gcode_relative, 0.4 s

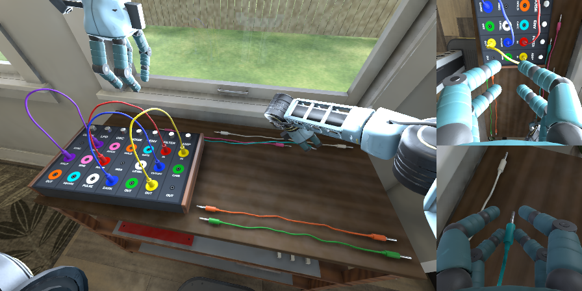R 610 -230 76, 22 -67 -71, -95 -32 0, 23, tips 19 -19 131, 19 19 131, -19 13 134, -19 -12 134. L 430 243 361, 0 8 -100, 100 1 0, 20, tips 19 18 131, 19 -18 131, -19 -19 131, -19 19 131. Base. Camera 131 14 536, 66 12 -75, 18 -98 0

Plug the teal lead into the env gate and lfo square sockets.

T1 G91 G1 X0.1 Y0.5 Z3.9 A2.2 B0.5 C-0.1 S22.8
T2 G91 G1 X0.1 Y-0.3 Z0.1 A0.0 B0.0 C0.0 S20.3
